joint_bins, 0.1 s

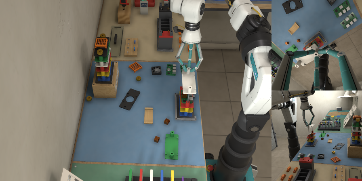R joints 108 78 -93 139 -72 86 41, 267 -190 210, -2 20 -98, -93 -36 -6, 12, tips 0 -13 199, 10 5 199, -11 6 199. Torso joints 379. Base. Camera 435 868 1283, 5 -65 -76, -100 -4 -2

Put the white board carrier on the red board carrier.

127 128 128 128 127 127 128 0 128 128 128 128 128 128 128 128 128 128 128 128 128
